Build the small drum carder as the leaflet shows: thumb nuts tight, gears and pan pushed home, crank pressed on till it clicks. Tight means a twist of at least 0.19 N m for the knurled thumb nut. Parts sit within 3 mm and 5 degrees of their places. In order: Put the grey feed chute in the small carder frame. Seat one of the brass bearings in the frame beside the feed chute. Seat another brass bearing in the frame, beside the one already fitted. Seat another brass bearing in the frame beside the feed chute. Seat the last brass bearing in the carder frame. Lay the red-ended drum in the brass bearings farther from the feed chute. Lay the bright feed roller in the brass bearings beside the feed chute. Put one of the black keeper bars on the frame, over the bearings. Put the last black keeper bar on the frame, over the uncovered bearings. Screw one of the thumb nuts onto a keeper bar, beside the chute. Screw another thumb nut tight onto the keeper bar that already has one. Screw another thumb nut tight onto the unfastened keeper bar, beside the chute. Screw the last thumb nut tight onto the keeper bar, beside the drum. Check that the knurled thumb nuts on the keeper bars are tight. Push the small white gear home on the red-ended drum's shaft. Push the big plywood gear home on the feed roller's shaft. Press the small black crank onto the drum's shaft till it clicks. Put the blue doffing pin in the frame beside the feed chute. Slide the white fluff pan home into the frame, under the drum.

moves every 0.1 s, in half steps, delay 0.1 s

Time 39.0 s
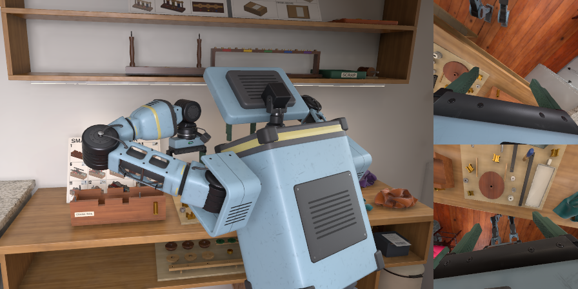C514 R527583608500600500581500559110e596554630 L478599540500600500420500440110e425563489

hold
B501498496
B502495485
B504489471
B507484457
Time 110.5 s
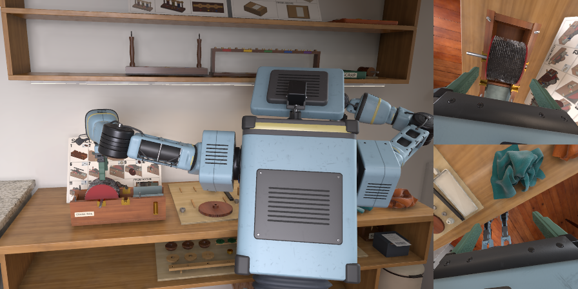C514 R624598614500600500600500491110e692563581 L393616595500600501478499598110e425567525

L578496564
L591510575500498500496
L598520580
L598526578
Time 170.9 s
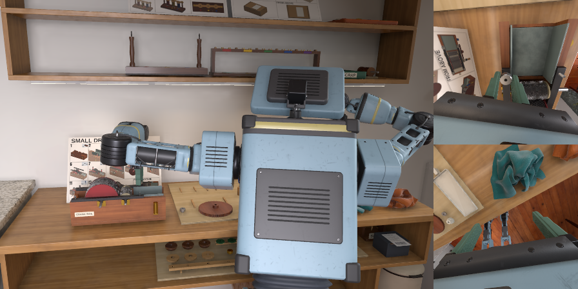C514 R624598614500600500600500491110e692562581 L422634615499600501487501401024e421578538

L502500500500602502500
L500500500500602502500
L500500500498602500500
L500500500498602500500e498508498
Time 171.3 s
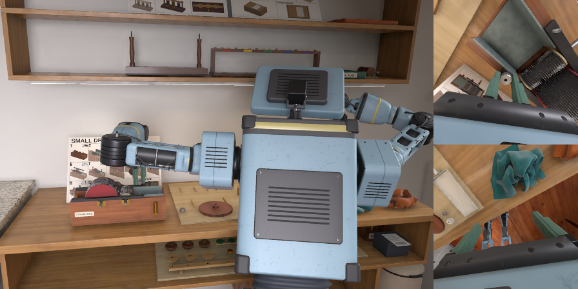C514 R624598614500600501600500491110e692562581 L422634615499600502421500438024e421578538

L502500500500602502500
L502500500500602502500
L502500500500602502500
L500500500500602502500
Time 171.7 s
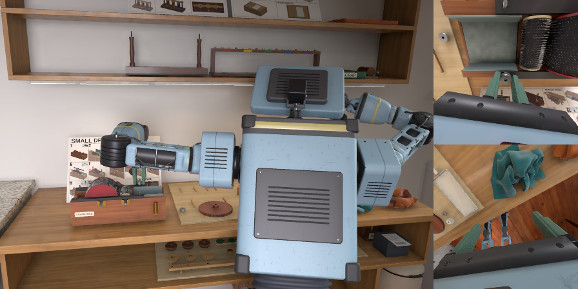C514 R624598614500600500600500491110e692562581 L422634615499600502401499511024e421579538

L500500500500600502500
L502500500500602502500e500506502
L502500500500602500500
L502500500500602500500
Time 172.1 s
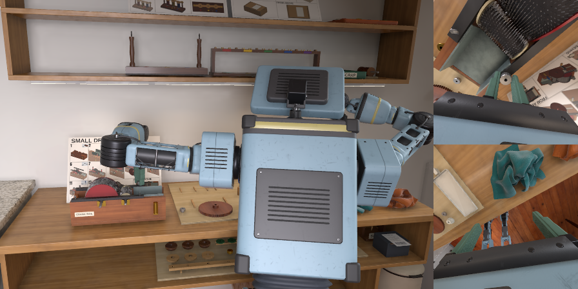C514 R624598614500600500600500491110e692562581 L422634615499600502436498577024e421579538

L502500500500602502500
L502500500500602502500
L502500500500602500500e500504502
L502500500500602500500
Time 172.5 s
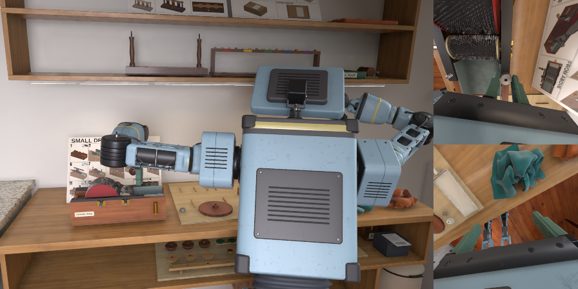C514 R624598614500600500600500491110e692562581 L422634615500600502508498600024e421579538

L502500500500602500500
L502500500500602502500
L502500500500602502500e500504502
L502500500500602500500
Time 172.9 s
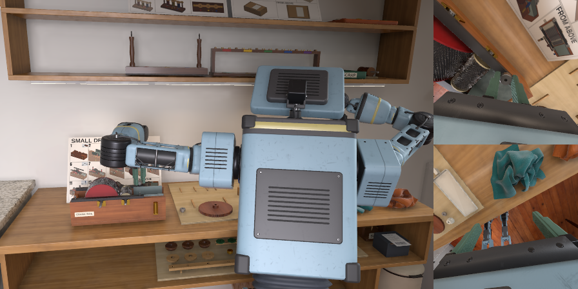C514 R624598614500600500600500491110e692562581 L422634615500600502575499566024e421579538

L502500500500580500500
L502500500500538500500
hold
hold
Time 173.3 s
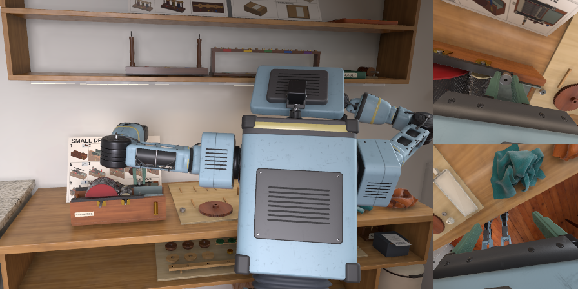C514 R624598614500600500600500491110e692562581 L422634615500600502597500526024e421580538

L502500500500498500515
L502500500500498500506
hold
hold
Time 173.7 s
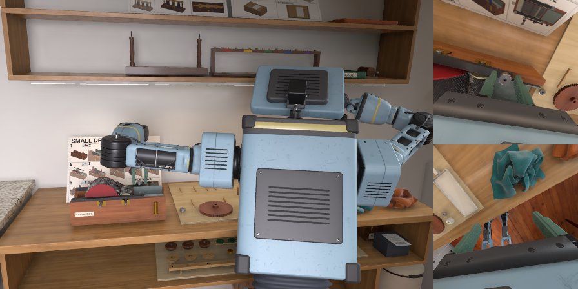C514 R624598614500600500600500491110e692562581 L422634615500600502597500526038e421580538

L498500500500492500500
L498500500500456500500
L500500500500418498500e500502502
L500500500500402498500
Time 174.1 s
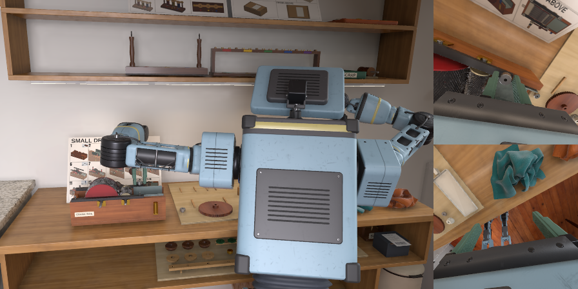C514 R624598614500600500600500491110e692562581 L422634615500600502588499547030e421579538

L500500500500398500500
L500500500500398500500
L500500500500396498500e500504500
L500500500500398498500
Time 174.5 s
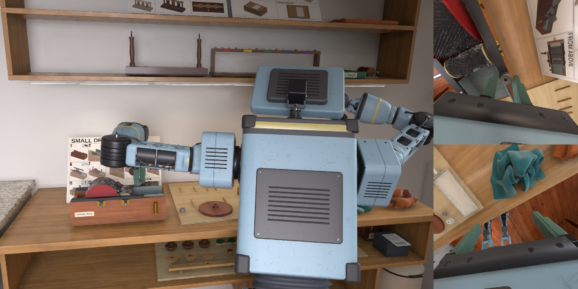C514 R624598614500600500600500491110e692562581 L422634615500600502539499592030e421579538

L500500500500398498500
L500500498500398498500
L500500500500396500500
L500500500500398500500e499504504
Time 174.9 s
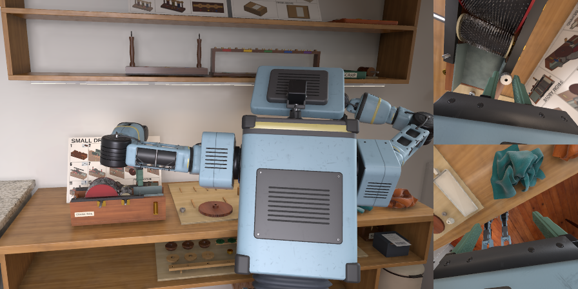C514 R624598614500600501600500491110e692562581 L422634615500600502463498593030e421579537

L500500500500398498500
L500500500500398498500
L500500500500398498500
L500500500500396498500
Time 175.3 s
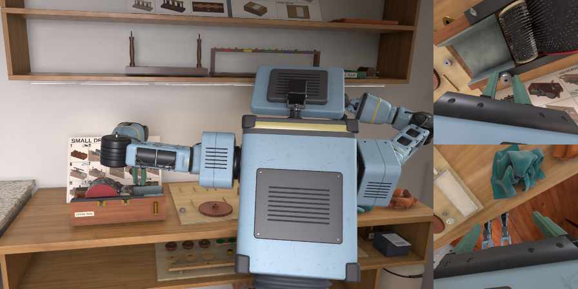C514 R624598614500600500600500491110e692562581 L422634615500600502405499531030e421579538

L500500500500396498500e500502502
L500500500500398498500
L500500500500398498500
L500500500498396500500
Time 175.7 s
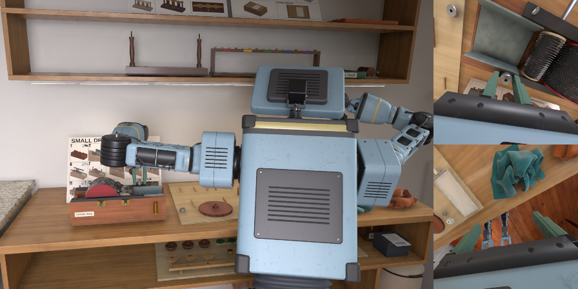C514 R624598614500600500600500491110e692562581 L422634615500600502411501455030e421579538

L500500500500396500500
L500500500500396498500e500504500
L500498500500396498500
L500500500500396498500
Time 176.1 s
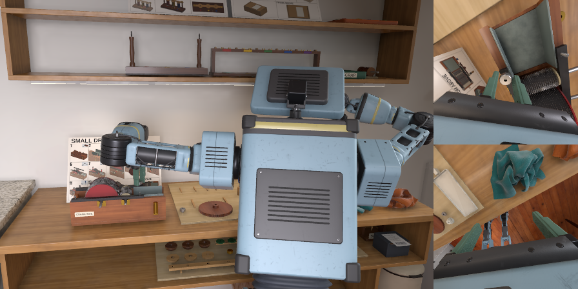C514 R624598614500600500600500491110e692562581 L422634615500600501469501405030e421578538

L500500500500398500500
L500500500500398500500
L500500500500398500500e500500502
L500500500500398498500
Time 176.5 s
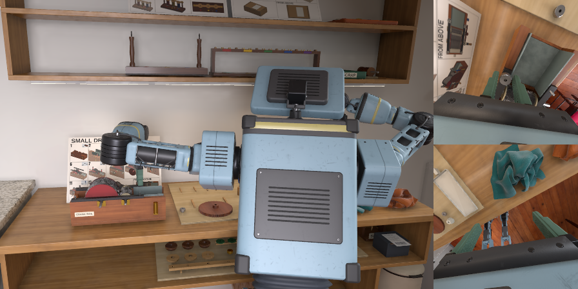C514 R624598614500600500600500491110e692562581 L422634615500600501545501410030e421577538

L500500500500404498500
L500502500500440500500
L500500500
hold
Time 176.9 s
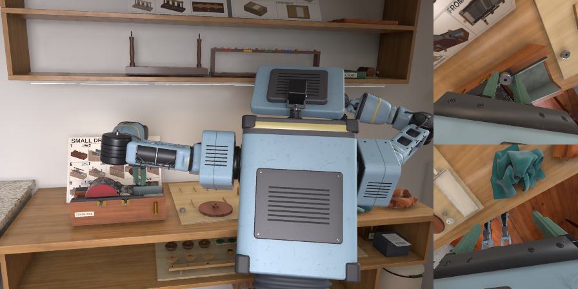C514 R624598614500600500600500491110e692562581 L422634615500600501585501448030e421577538

L500500500500500500489
hold
hold
hold
L502500500500508500500
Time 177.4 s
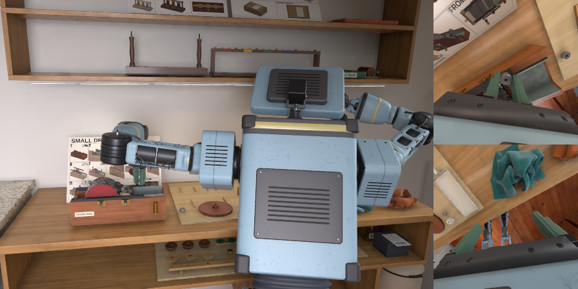C514 R624598614500600500600500491110e692562581 L422634615500600501585501448024e421577538

L502500500500544500500e498510498
L502500500500582500500
L502500500500598500500
L502500500500602502500
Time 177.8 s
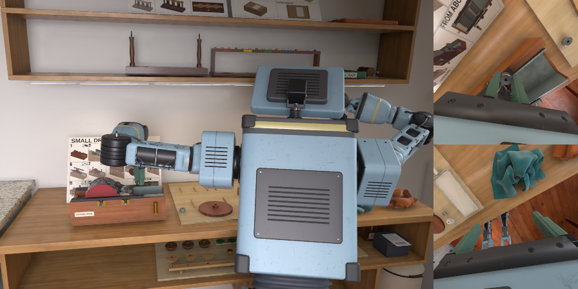C514 R624598614500600501600500491110e692562581 L422634615500600501565501424024e421578538

L502500500500602502500
L502500500500602500500
L502500500500604500500e500504500
L502500500500604500500
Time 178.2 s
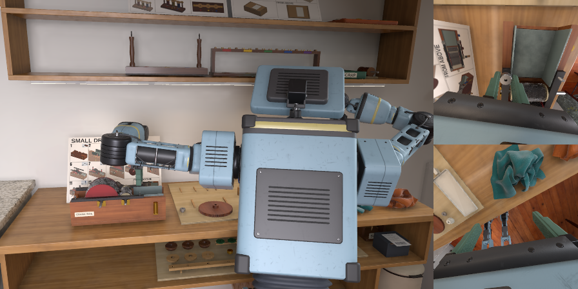C514 R624598614500600500600500491110e692562581 L422634615499600501494501400024e421578538

L502500500500602500500
L502500498500600500500
L502500500500602502500e500504502
L502500500500602502500
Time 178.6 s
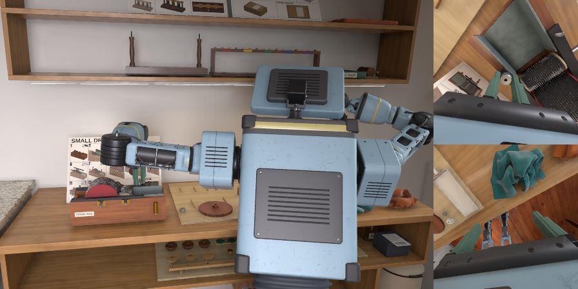C514 R624598614500600501600500491110e692562581 L422634615500600502426501433024e421578538

L502500500500602500500
L502500500500602500500
L502500500500600502500e500504502
L502500500500602502500
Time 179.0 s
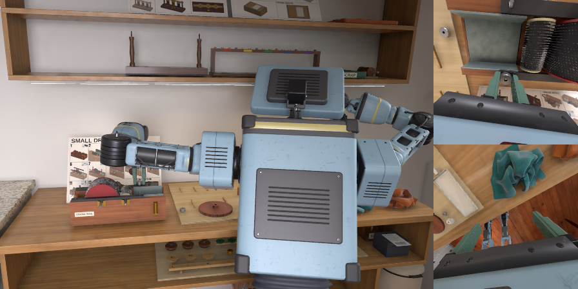C514 R624598614500600500600500491110e692562581 L422634615500600502400500503024e421578538

L502500500500602502500
L502500500500602500500e500504502
L502500500500602500500
L502500500500602502500
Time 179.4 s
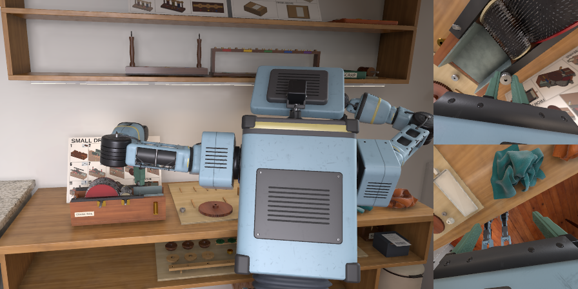C514 R624598614500600500600500491110e692562581 L422634615500600502431499572024e421579538

L502500500500602502500
L502500500500602500500e498508498
L502500500500602500500
L502500500500602500500
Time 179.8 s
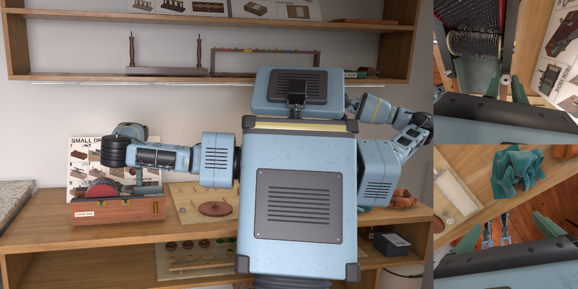C514 R624598614500600500600500491110e692562581 L422635615500600501501499600024e421580538

L500500500500600502500
L500500500500602502500
L502500500500602500500
L502500500500594500500e500506500
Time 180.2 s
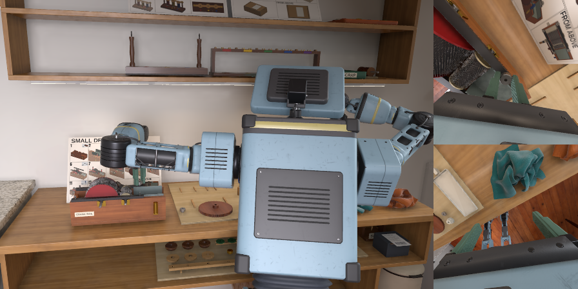C514 R624598614500600500600500491110e692562580 L422635615500600501570499571024e421579538

L502500500500558500500
L502500500500522500500
hold
hold
